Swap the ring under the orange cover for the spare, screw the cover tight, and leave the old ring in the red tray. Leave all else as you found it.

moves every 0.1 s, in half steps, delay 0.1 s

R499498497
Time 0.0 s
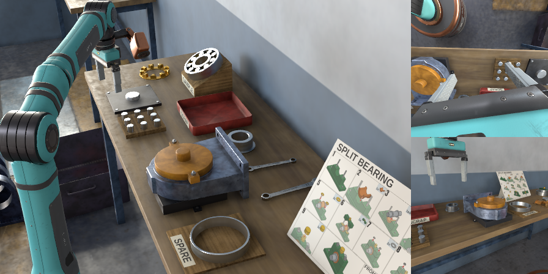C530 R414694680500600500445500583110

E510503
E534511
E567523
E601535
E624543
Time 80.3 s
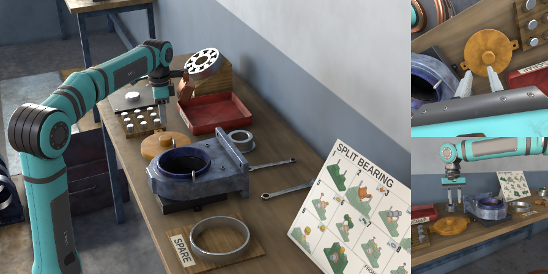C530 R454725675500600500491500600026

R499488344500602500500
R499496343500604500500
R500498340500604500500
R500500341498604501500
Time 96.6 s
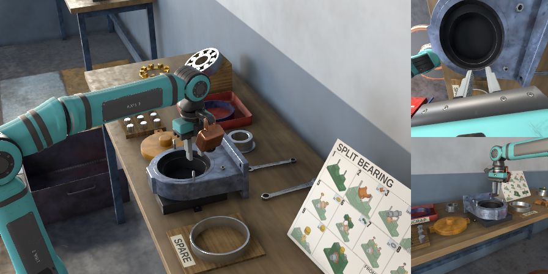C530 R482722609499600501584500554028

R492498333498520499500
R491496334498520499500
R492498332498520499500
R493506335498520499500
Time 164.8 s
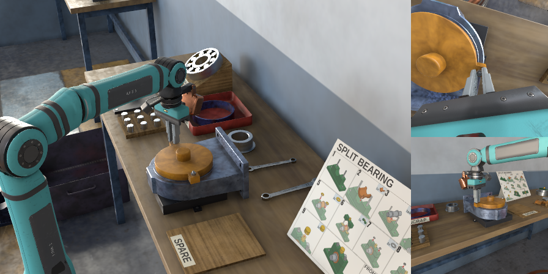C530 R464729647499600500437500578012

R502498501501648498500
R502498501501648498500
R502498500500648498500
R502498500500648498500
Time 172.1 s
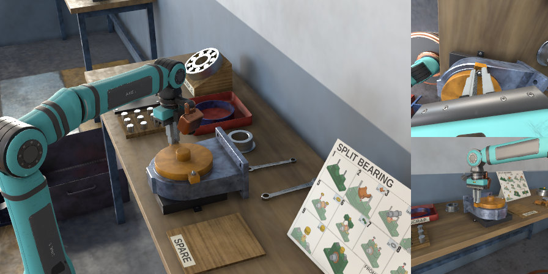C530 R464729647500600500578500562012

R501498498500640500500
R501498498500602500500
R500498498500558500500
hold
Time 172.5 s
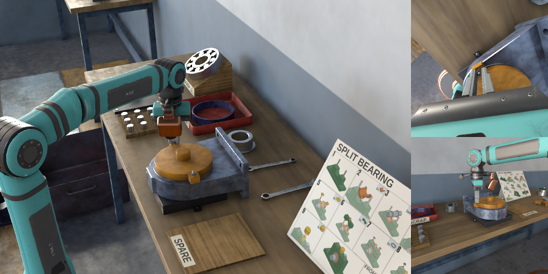C530 R465729647500600500599500486012

hold
hold
hold
R500498498500500500510
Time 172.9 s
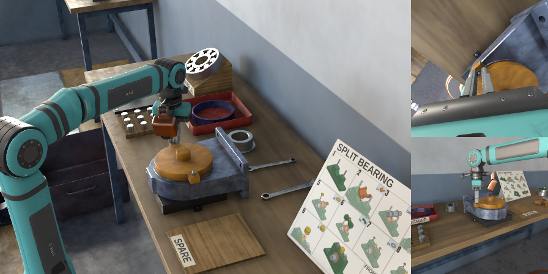C530 R465729647500600500598500480012

R500498498500500500509
hold
hold
R500496498500474500500
R500496498500430500500
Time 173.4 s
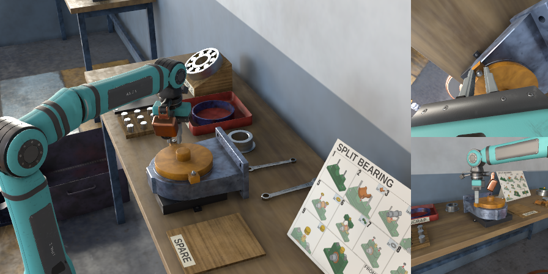C530 R465730647500600500598500480021

R500498498500388500500
R498498498500364500500
R498498498500356500500
R499498498501354498500
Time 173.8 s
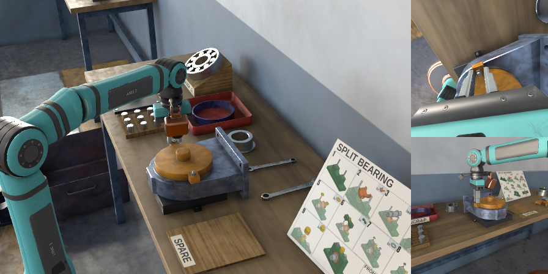C530 R465729647500600500596500529021

R499498497501352498500
R498498499501352498500
R499498498500352500500
R499498498500352500500
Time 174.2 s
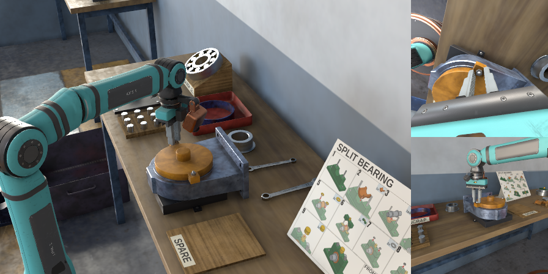C530 R465729647500600500544500590021

R500498498500352500500
R498496498500352500500
R498496498500352500500
R499498497502352501500
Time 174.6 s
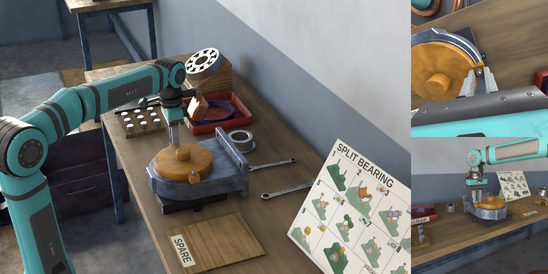C530 R465729647500600500463500593021

R499498497502352501500
R499498499501352501500
R499498498500352500500
R499498498500352500500
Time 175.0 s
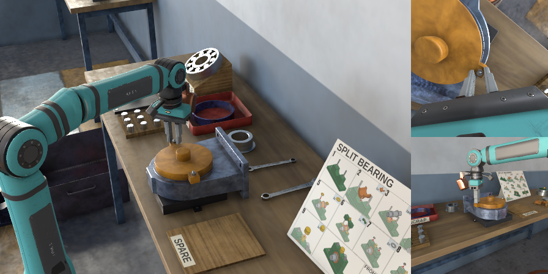C530 R465729647500600500403500526021

R500498498500352500500
R500498498500352500500
R498498499500352500500
R498498499500352500500
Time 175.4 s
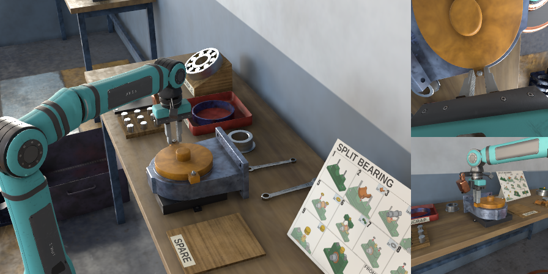C530 R465729647500600500411500455021

R498498499500352500500
R499498498500352500500
R499498498500352500500
R499498498500370500479
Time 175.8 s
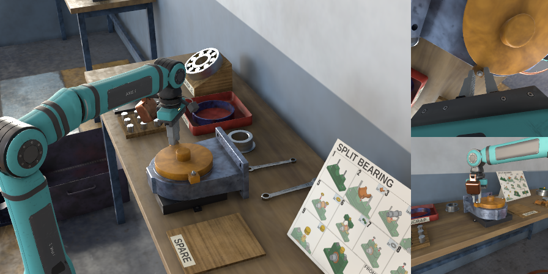C530 R465729647500600500473500404021

R500498498500412500500
hold
hold
R498498499500514500500
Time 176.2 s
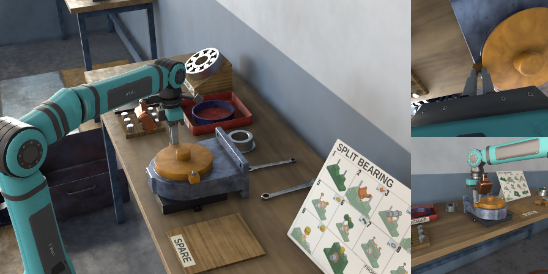C530 R465729647500600500530500405012

R498498499500558500500
R498498499500602500500
R498498500500632500500
R498498500500644500500
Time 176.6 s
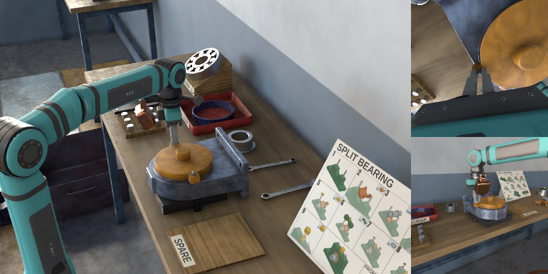C530 R465729647500600500508500400012

R500498500500648500500
R500498500500650500500
R500498500500650500500
R500498500501650499500
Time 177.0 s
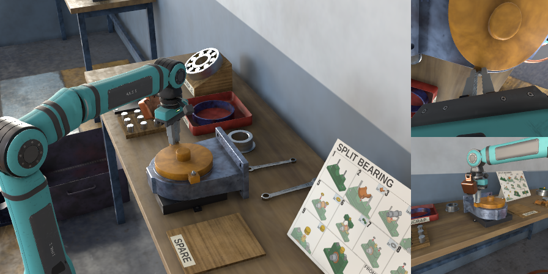C530 R465730647500600500433500426012

R500498500501648498500
R500498500501648498500
R500498500500648498500
R500498500500650498500
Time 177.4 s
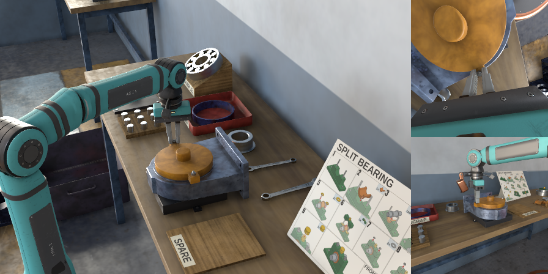C530 R465730647499600500400499499012

R500498500500650498500
R501498502501650497500
R501498502500650497500
R501498501500648497500
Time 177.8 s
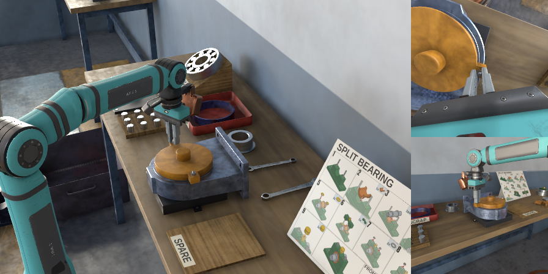C530 R464730647499600500432500574012

R502498501501648498500
R502498501501648498500
R502498500500650498500
R502498500500650498500
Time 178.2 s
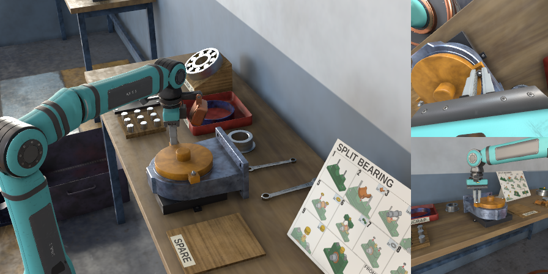C530 R464730647499600500508500600012

R502498499499650498500
R502498499499648498500
R502498499499648498500
R501498498500648500500
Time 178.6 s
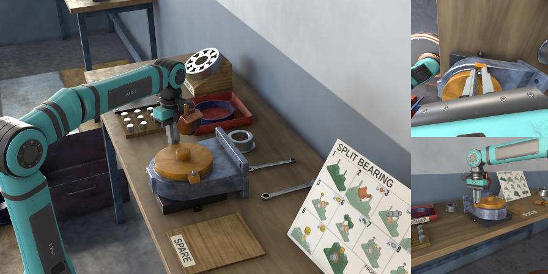C530 R464730647500600500579500561012

R501498498500640500500
R500498498500600500500
hold
hold
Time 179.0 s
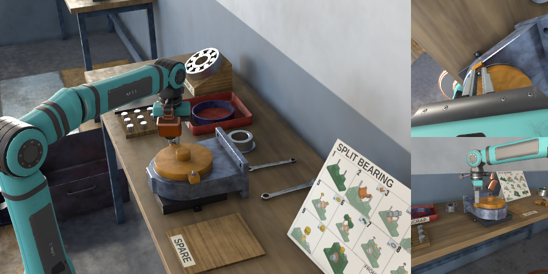C530 R465730647500600500599500489012

hold
hold
R500498498500502500510
R500498498500500500509
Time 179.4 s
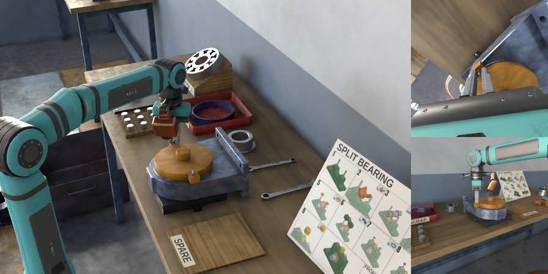C530 R465730647500600500598500481012

hold
R500496498500470498500
R500496498500426498500
R500498498500386500500
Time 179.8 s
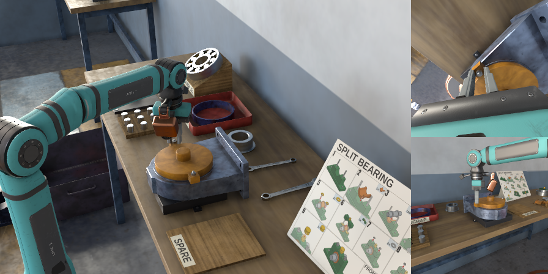C530 R465730647500600500599500483021

R498498498500364500500
R498498498500356500500
R499498497500352500500
R499498497500352500500
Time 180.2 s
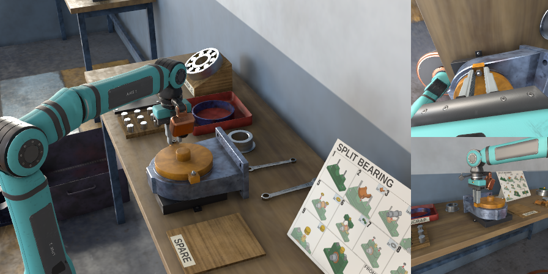C530 R465730647500600500587500549021

R498498499500352500500
R499498498503352500500
R499498498502352499500
R500498498502352500500
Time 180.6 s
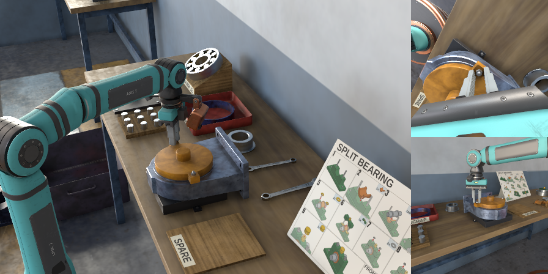C530 R465730647500600500523500597021

R498498498500352500500
R498498498500352500500
R499498497500352500500
R499496497500352500500
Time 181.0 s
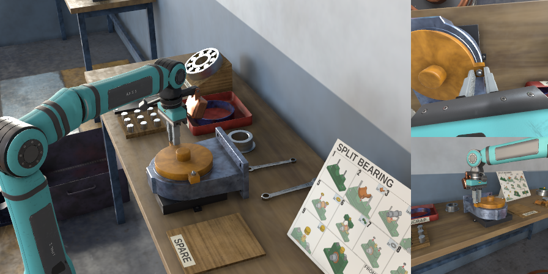C530 R465730647500600500443500582021

R499496499500352500500
R499498498500352500500
R499498498501352502500
R500498498500352502500
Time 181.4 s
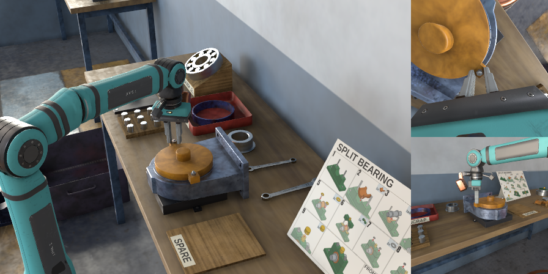C530 R465730647500600500401500513021

R500498498500352500500
R498498499500352500500
R498498499500352500500
R498498499500352500500
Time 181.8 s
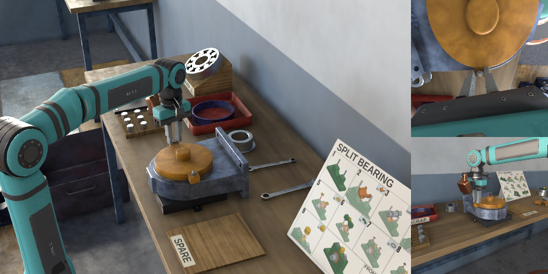C530 R465730647500600500423500436021

R499498498500352500500
R499498498500352500500
R500498498500372500479
R500498498500416500500
